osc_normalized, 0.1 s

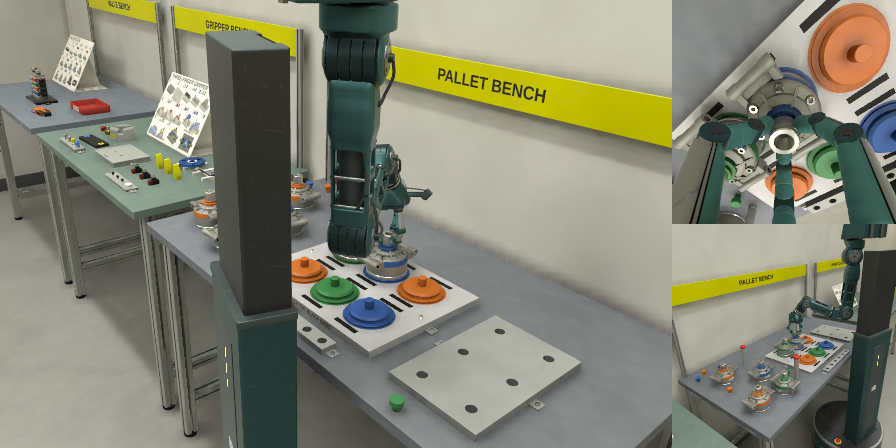R 300 259 99, 2 0 -100, -79 -61 -1, 24, tips 0 -21 151, 18 10 152, -17 10 151. Base. Camera -353 -978 764, 35 84 -41, 93 -37 2

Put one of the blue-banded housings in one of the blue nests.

[0.000, -0.005, -0.008, 0.000, 0.000, 0.000, 0.87, 0.000, -0.042, 0.036, 0.051, 0.032, 0.056, -0.054, 0.030, 0.055, 0.000, 0.000, 0.000]
